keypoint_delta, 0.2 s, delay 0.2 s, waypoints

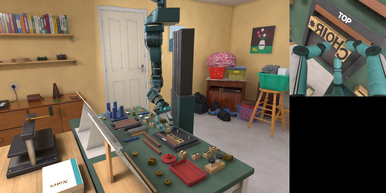R 129 459 978, 25 90 -35, -42 43 80, 36, tips 0 -26 153, 23 13 153, -23 13 153. Base. Camera 526, -1 26 97, 100 3 0

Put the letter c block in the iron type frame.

R499503500496506511508494489t500500499i493496498m506497498 B500500500
